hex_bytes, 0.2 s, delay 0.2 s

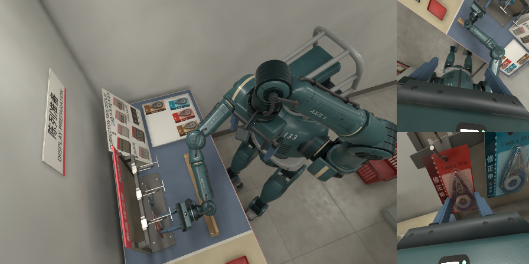R -164 961 165, -95 3 -31, -31 11 94, 52. L 133 483 290, 0 100 0, -64 0 77, 110. Base. Camera 1106, -1 84 55, 100 1 0

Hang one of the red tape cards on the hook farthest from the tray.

8018018078008008008C9800800800800800800000800800800
